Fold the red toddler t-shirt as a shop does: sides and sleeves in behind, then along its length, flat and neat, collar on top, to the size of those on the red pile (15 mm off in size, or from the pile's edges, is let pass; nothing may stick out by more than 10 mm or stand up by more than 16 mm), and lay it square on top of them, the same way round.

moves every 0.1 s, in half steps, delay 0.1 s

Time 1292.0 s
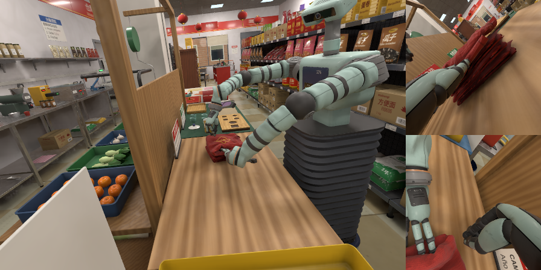C521 R504585468511599510426514435000t511534603i518541605m503541605e557530541 L518622456489592538524539411024t546413562i523380582m504372585e575539402

L504486493m500500501
L504486491i500499499m500500501
L505488489
L507492489
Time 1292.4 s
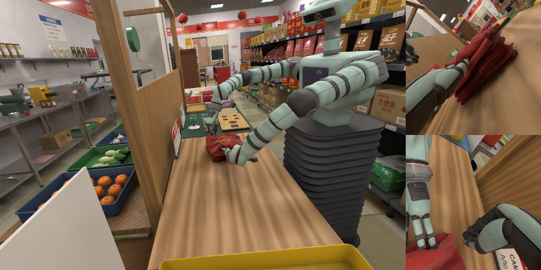C521 R504585468511599510426514435000t511534603i518541605m503541605e557530541 L518620454489592537525539411025t546413562i523379581m504371586e576537400

L507492489
L505492489m500500499
L505492487
L505492487m500500499
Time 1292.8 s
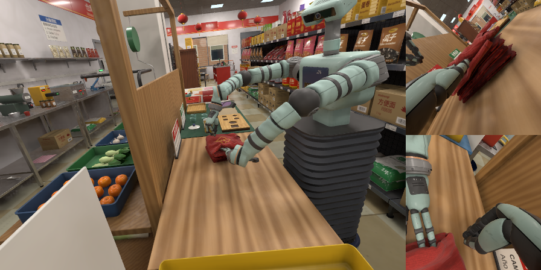C521 R504585468511599510426514435000t511534603i518541605m503541605e557530541 L519619451489592538525539411025t546413562i523379581m504371586e576536398

L505492489
L505492489
L507492489m500500501
L507490489
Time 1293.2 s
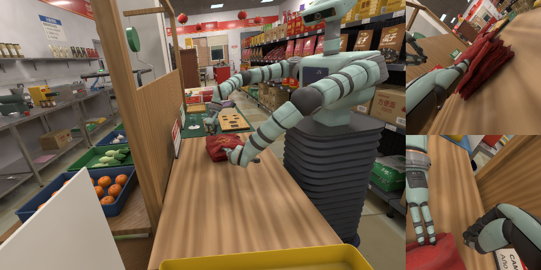C521 R504585468511599510426514435000t511534603i518541605m503541605e557530541 L520618448489592537524539411025t546413562i523379581m504371585e577535396

L506490491
L506490491
L505490489
L507490489
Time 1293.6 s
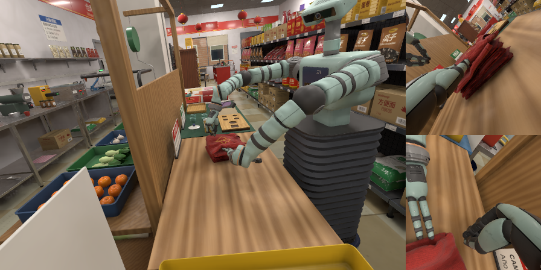C521 R504585468511599510426514435000t511534603i518541605m503541605e557530541 L521616445489592538524539411025t546413562i523379581m504371586e578533394

L506490491498498500500
L506490491
L507488489
L508488492
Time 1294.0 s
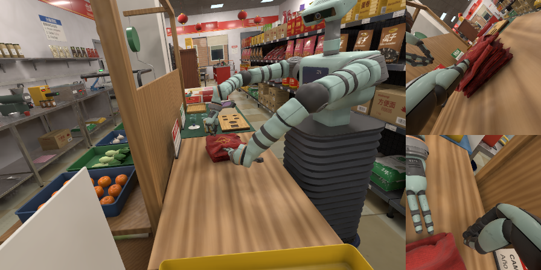C521 R504585468511599510426514435000t511534603i518541605m503541605e557530541 L521615443489592537525538411025t546413562i523379581m504371586e579531392

L508490492500498498500
L506490491
L506490491498498500500
L508490494e500488500
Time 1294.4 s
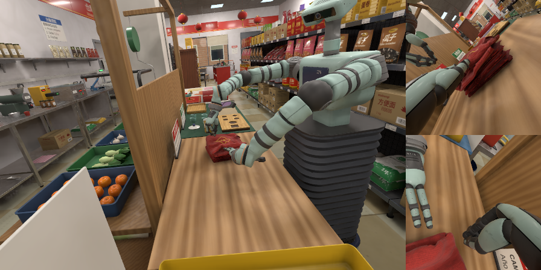C521 R504585468511599510426514435000t511534603i518541605m503541605e557530541 L523613441489593536527538411025t546413562i523379581m504371586e580529390

L505490495
L505492497
L504496499500498500500
Ri500499500
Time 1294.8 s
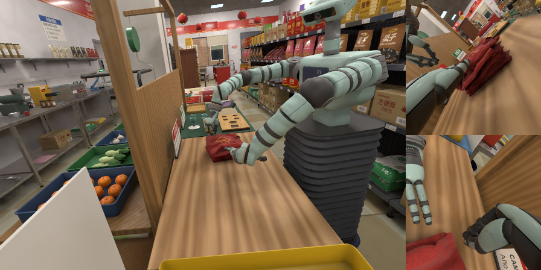C521 R504585468511599510426514435000t511534603i518541605m503541605e557530541 L523612440489593536528538412025t546413562i523379581m504371586e580527389

L502496502
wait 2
Rt501502500
R503496507
R502498517t501503500
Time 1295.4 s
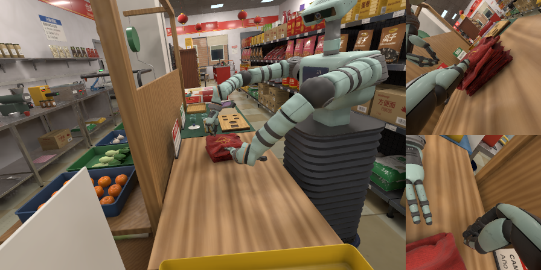C521 R504585469511599510426514435000t512535603i519542605m503541605e557530542 L523612440489593536528538412025t546413562i523379581m504371586e580527389

R503498531498500502500i499498499
R502498544
R502498554498500502500
R500500562498500502500e504498552
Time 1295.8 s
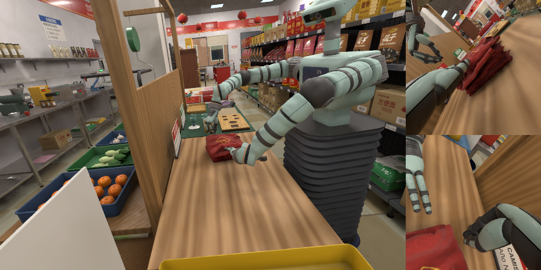C521 R504585477509599508426513434000t512535604i518542605m503541605e557530551 L523612440489593536528538412025t546413562i523379581m504371586e580527389

R502500564498500502500t501502499
R502500564498500502500
R502500564498500502500
R502498564
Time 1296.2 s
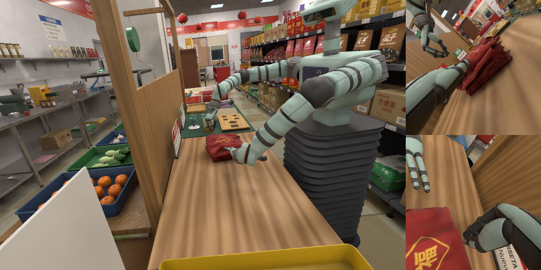C521 R503586491508599506425510434000t512535603i518542605m503541605e559530564 L523612440489593536528538412025t546413562i523379581m504371586e580527389

R502498564500500502500
R502500564497500503500
R501500560
R502500556
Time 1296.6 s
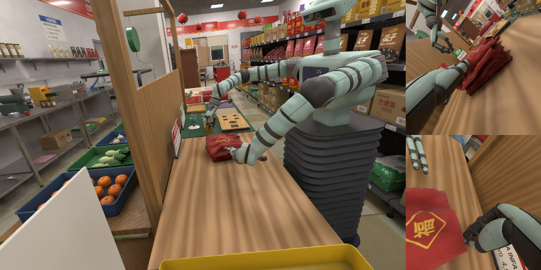C521 R503586504506600505425508434000t512535603i518542605m503541605e563530575 L523612440489593536528538412025t546413562i523379581m504371586e580527389

R502498546500500502500
R503498533
R501498521
R502498509
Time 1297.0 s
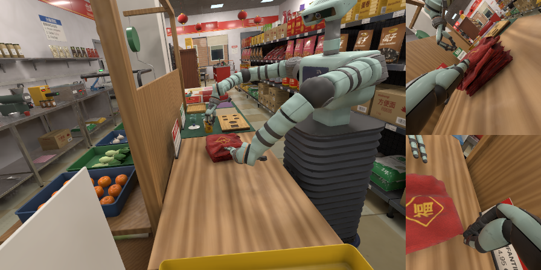C521 R503586512505600504425507434000t512535603i518542605m503541605e566531581 L523612440489593536528538412025t546413562i523379581m504371586e580528389

hold
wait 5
Rt502502499i501502501
Rt520510496i503524503m500510504
Rt535521487i505552496m498543506
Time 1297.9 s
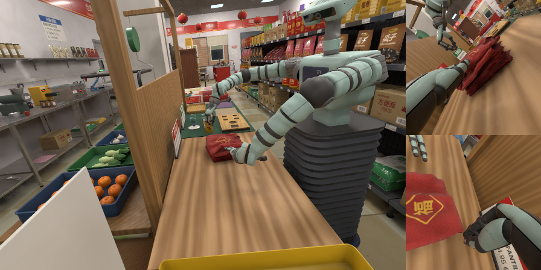C521 R503586512505600505425507434000t513536603i519545606m503542605e566530581 L523612440489593536528538412025t546413562i523379581m504371586e580527389

Rt537532475i504569478m500567495
Rt521538467i502555474m501568480
Rt501534468i500530480m502547475
Rt494522480i499510490m501521485
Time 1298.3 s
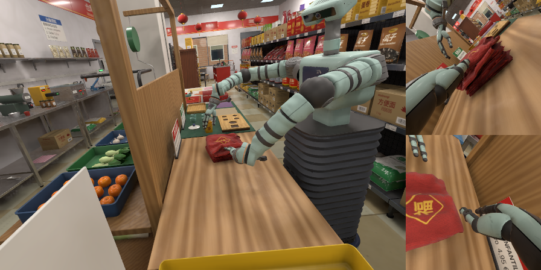C521 R503586512505600505425507434029t555572576i523613590m503613599e566530581 L523612440489593536528538412025t546413562i523379581m504371586e580527389

Rt494510492m500508492
Rt497504497i500502497m500504496
R502498500498498500500t498501500i500503497
R503502505498494502500
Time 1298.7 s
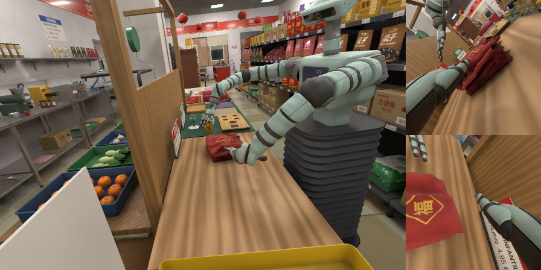C521 R503586512505600504425507434023t548587562i522619583m503628587e566531581 L523612440489593536528538412025t546413562i523379581m504371586e580527389

R506506512497490505500t499500501i500501499
R506510518494486507500i500500499
R507514522492482506500i500501499
R507516522492480506500i500500499
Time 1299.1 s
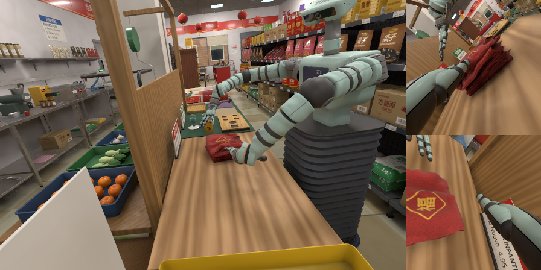C521 R503589515501600501431502427025t547587562i522620581m503629586e569534585 L523612440489593536528538412025t546413562i523379581m504371586e580527389

R507518524492480508500t501500500
R506518526490480508500i500499501
R507518524490478506500
R507518524490478506500t499500500
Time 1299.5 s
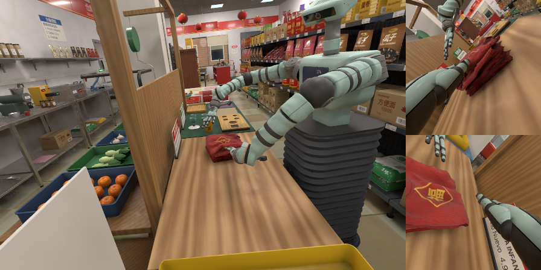C521 R504593520496600494444493418025t548587562i522621581m503629586e573540589 L523612440489593536528538412025t546413562i523379581m504371586e580528389

R509518525490478506500
R508518527488480506500
R507518524488480506500
R507518524491478504500
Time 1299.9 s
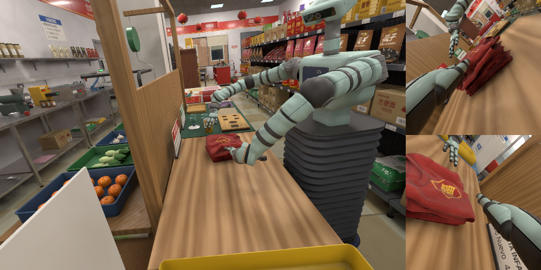C521 R505598526493599485458484411025t547587562i522620581m503629586e577547591 L523612440489593536528538412025t546413562i523379581m504371586e580528389

R507520524491478504500
R507520524489478504500
R505518524489478504500
R505518524489478504500
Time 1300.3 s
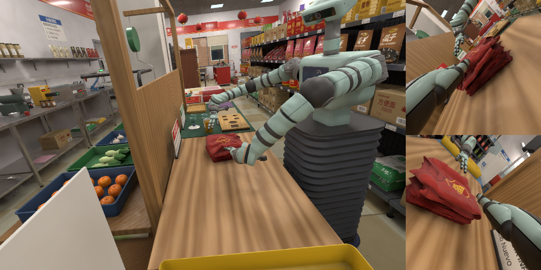C521 R506602531494597476474475407025t547587562i522620582m503629586e579553589 L523612440489593536528538412025t546413562i523379581m504371586e580528389

R507518524489480502500
R508514520491482502500
R505510515493486503500
R503508513496488501500
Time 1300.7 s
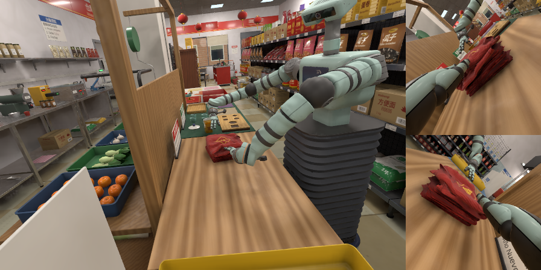C521 R507606535496595468489467406025t547587562i522620582m503629586e578557585 L523612440489593536528537412025t546413562i523379581m504371586e580528389

R505504507498492500500
R503500503
R504498501500500500500
hold
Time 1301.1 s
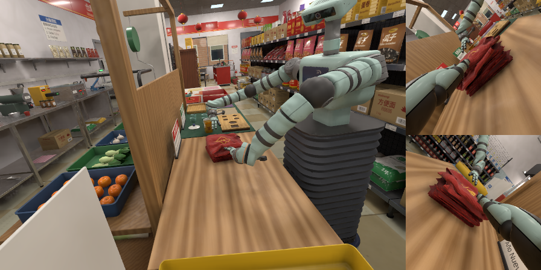C521 R507608537498594466493466406025t547587562i522620582m503629586e577557584 L523612440489593536528538412025t546413562i523379581m504371586e580527389

R502496498
R500498498e497510487 L506498501
R501504496 L510498502500502500500
R501510494500498500500 L513498505
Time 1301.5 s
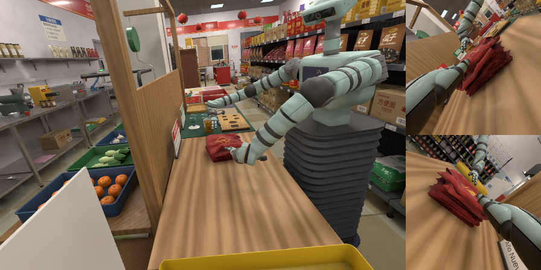C521 R507609536498594465493465406025t547587562i522620582m503629586e577559583 L524612440489593536527537411025t546413562i523379581m504371586e580527389

R500514492 L515500507502504500500
R500516490498498500500 L516504510
R501518488498496500500 L518506512502504502500
R502518484498496502500 L515508514
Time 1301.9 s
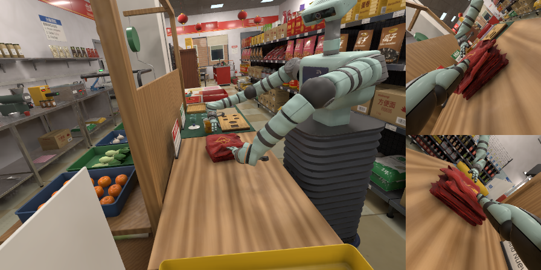C521 R507612535499593464494464407025t547587562i522620582m503629586e575561578 L526613442489592537525538411025t546413562i523379581m504371586e581528388

R502518482 L511510515
R504516484498500502500 L507512516
R506510485496500501500e496514474 L505512515
R505506487e497514477 L503510513
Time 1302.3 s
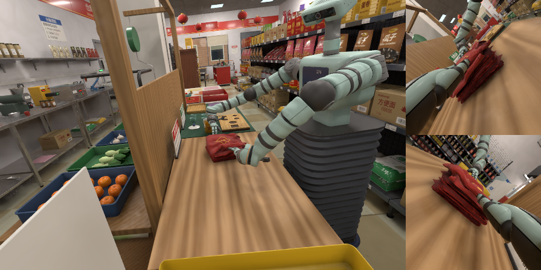C521 R507617531498592462496462408025t547587562i522620582m503629586e574563573 L528617446489592537524539411025t546413562i523379581m504371586e580531389

R505506487498500500500e498510481 L502508509
Re497506487 L503504505
L502500502
R504496499
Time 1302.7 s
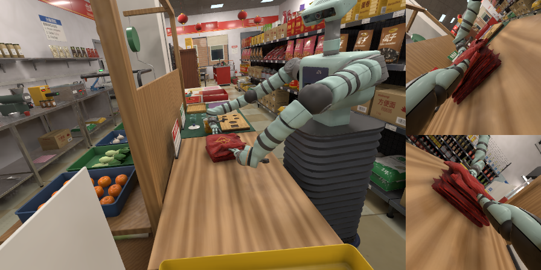C521 R507618529499592461496461408025t547587562i522620582m503629586e574565571 L528618447489592537524539411025t546413562i523379581m504371586e580532390

hold
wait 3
L502496498
L503496497
hold
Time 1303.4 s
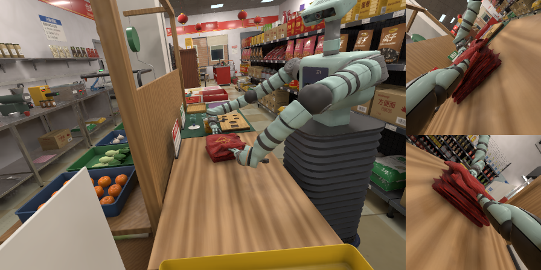C521 R507618529499592461496461408025t547587562i522620582m503629586e575565571 L528618447489592537524539411025t546413562i523379581m504371586e580532390

hold
L502498500
hold
R502496498
R503496497 L502498502
L502500502
R505496497 L502502502
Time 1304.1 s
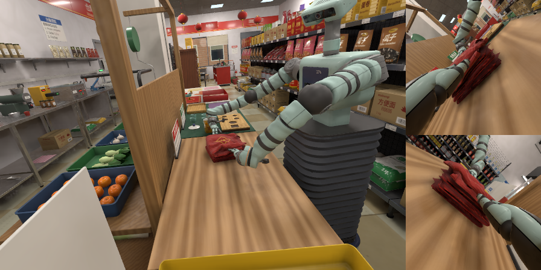C521 R507618529499592461496461408025t547587562i522620582m503629586e574565571 L528619447489592537524539411025t546413562i523379581m504371586e580533390

R505496495 L503502505
R505496495 L503502505500500498500
R503496495 L501502504
R503498495 L501502504
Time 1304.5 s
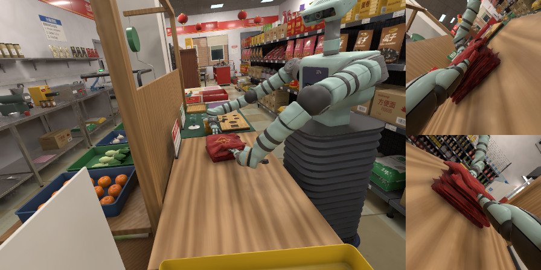C521 R507618528499592461496461408025t547587562i522620582m503629586e575565571 L528620448490592537525539411025t546413562i523379581m504371586e579534391

R504498493 L501502504
L501502504
R505498495 L503502505
R506500493 L503502505
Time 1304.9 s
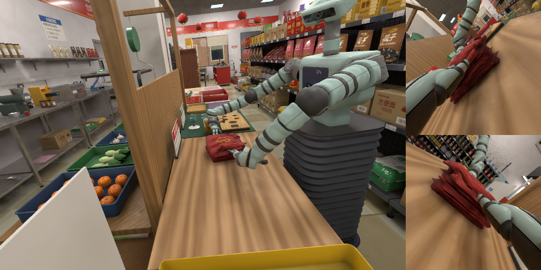C521 R507619527499592461496461408025t547587562i522620582m503629586e575566571 L528621449490592537525539411025t546413562i523379581m504371586e579535392

R504500493 L501502504
R504500493 L501502504
R504500493 L501500504
R505502495 L501500504
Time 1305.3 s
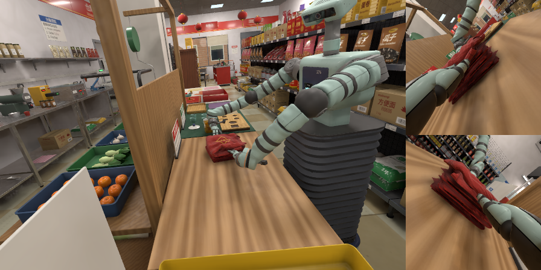C521 R507620525499592461496461408025t547587562i522620582m503629586e575566570 L527622450490592537525539411025t546413562i523379581m504371586e579536393

R505502495 L501500504
R503500495 L501500506
R503500495 L503500507
R503500495 L503500507
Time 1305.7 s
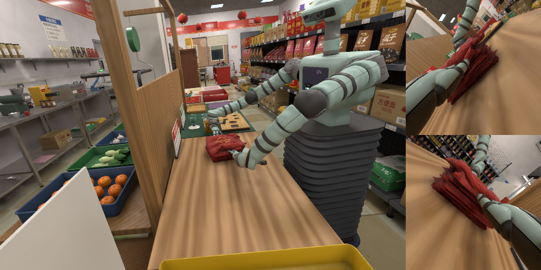C521 R508621524499592461496461408025t547587562i522620582m503629586e575567569 L527623451490592538525539411025t546413562i523379581m504371586e578537394

R503500495 L501500506
R503498495 L501500506
R505498495 L501498506
R505498495 L503496507
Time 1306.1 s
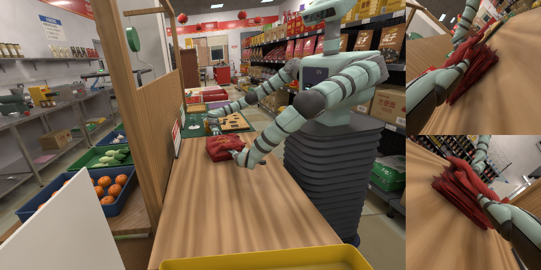C521 R508621523499592461496461408025t547587562i522620582m503629586e575567569 L527623453490592538525539411025t546413562i523379581m504371586e578538395

R503498495 L502496509m500500499
R504498493 L500498508
R504498493 L501498506
R506498493 L503498507
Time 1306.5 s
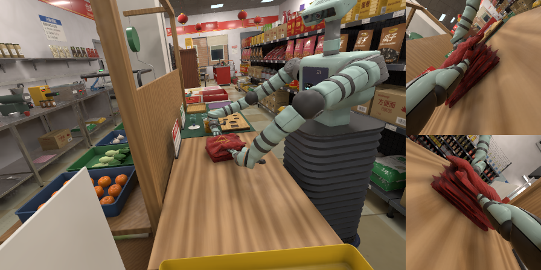C521 R508622522499592461496461408025t547587562i522620582m503629586e575567568 L527623454490592538525539411025t546413562i523379581m504371585e578538396

R505496495 L503496507
R503496495 L501496506
Rm501501500 L501498504i499501501m500501501
R503496497 L502498502
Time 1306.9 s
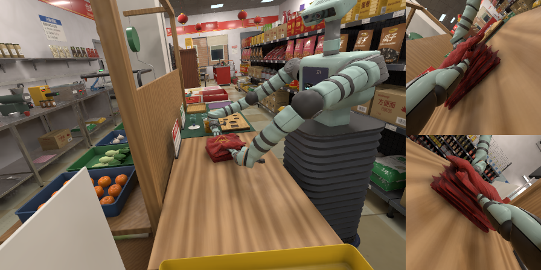C521 R508622521499592461496461408025t547587562i522620582m503629586e575568568 L526623456490592538525539411025t546413562i523379581m504371585e578538396

hold
hold
hold
R504494499m499500500 L502494500m500500501
R504492499 L503490503500500502500i501500500
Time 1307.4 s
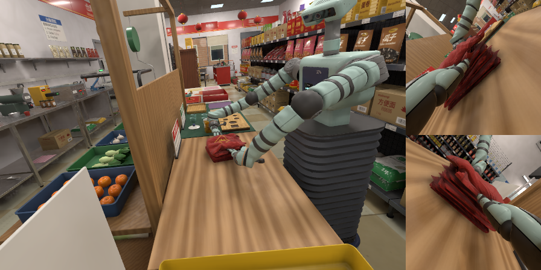C521 R508622521499592461496461408025t547587562i522620582m504629585e575568568 L526623456490592538525539411024t546413562i522380582m504372585e577538396

R504488499500500502500 L504486501
R504486499 L502484498
R503488505 L503484495
R501488513 L504484491m500500499
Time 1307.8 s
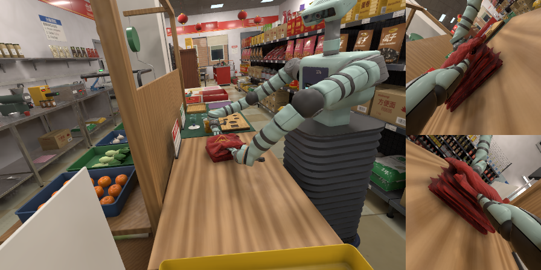C521 R508620521498592461496461408025t547587562i522620582m503629585e576568570 L527621456489592537524539411024t546413562i523380582m504372586e578536395

R501488515 L504486484
R501490515 L506490483
R501492515 L506492483
R500492516 L504492482
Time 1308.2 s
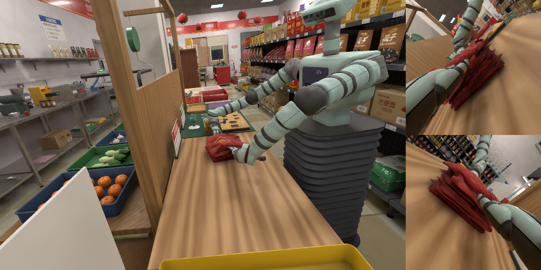C521 R508618524498592461496461408025t547587562i522620582m503630585e576567571 L527619453489592537524539411024t546413562i523380582m504372586e579534392

R500492516 L504492482
R500492516 L504492482
R501492515 L504490482
R501492513 L504490484
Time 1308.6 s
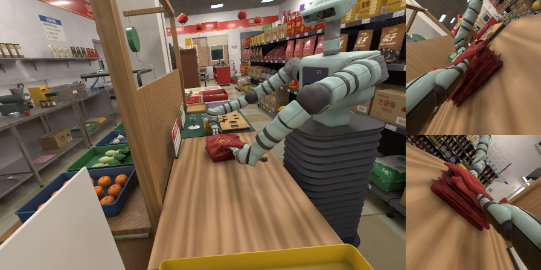C521 R507618528498592461496461408025t547587562i522620582m503630585e576566572 L528618449489592537524539411024t546413562i523380582m504372585e580532390

R501490513500502500500 L503488486
R504486511 L503486486
R504484511502500500500 L503484486e498486502
R504482511 L503484488498498500500
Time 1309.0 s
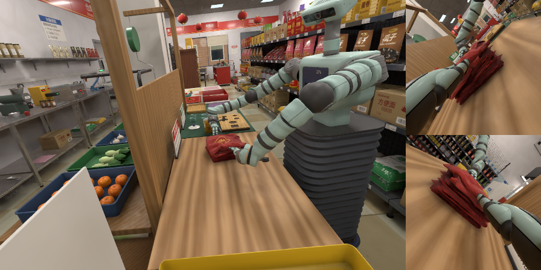C521 R507616530498592461495461408025t547587562i522620582m503630585e576565574 L528616446489592537524539411024t546413562i523380582m504372585e580530389

R506480510502502500500 L503482488498496500500
R506480510502502498500 L502480490498496500500
R505478507504502499500 L502480492496498499500
R505478503 L501480494
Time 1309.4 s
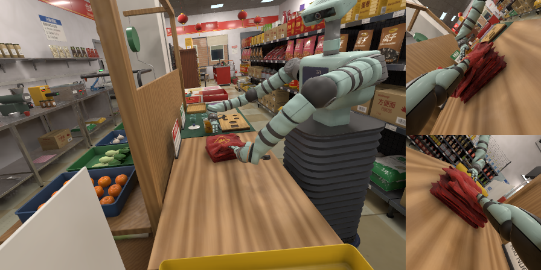C521 R508612533498593463494463407025t547587562i522620582m503630585e578564578 L528612443489593536527537411024t546413562i523380582m504372585e581525387

R506480501 L501480496498498500500
R504482501502500500500 L500482500498496500500
R504482499502502500500 L500482502498498500500
R507480495502502500500 L500480502498498500500
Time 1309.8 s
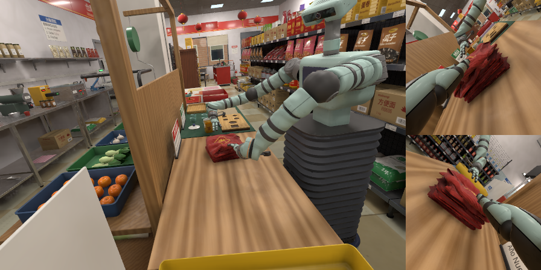C521 R508609533497594465494465407025t547587562i522620582m503630585e579563581 L527609443489593534528536411024t546413562i523380582m504372585e581522387

R507480495 L501480504498498500500
R508480494502500500500e498488510 L501480506498498500500
R506480491502502500500 L498482508498498500500
R506482491 L498484508498498500500
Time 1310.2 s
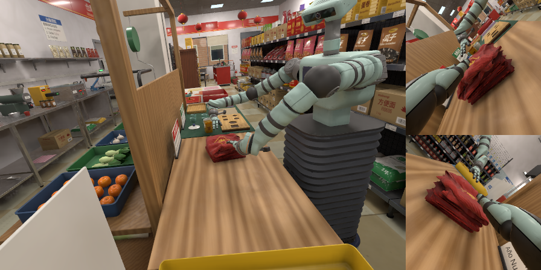C521 R509605532497594466493466406025t547587562i522620582m503630585e580561584 L527605444489594532530534411024t546413562i523380582m504372585e581518387

R506486493502500498500 L499486506
R505490495 L499490504
L502492502
R504496499
